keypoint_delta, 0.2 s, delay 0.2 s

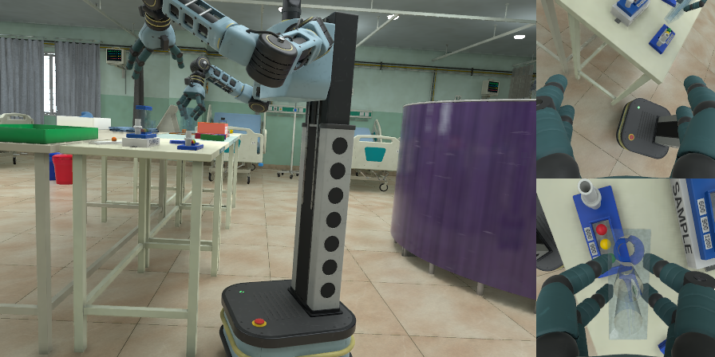R -322 -16 1626, -11 94 -32, -97 -2 24, 25, tips 19 -18 130, 19 23 131, -19 22 131, -19 -19 131. L -314 -141 1101, -22 64 73, 78 -33 53, 112, tips 19 66 131, 19 -66 131, -19 -66 131, -19 66 131. Base. Camera 896, 1 14 99, 100 -6 0

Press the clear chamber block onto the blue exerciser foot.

R510498463509500508536502486t500524488i500461478m500460477r500535480 L500500500500500500500500500 B500500500
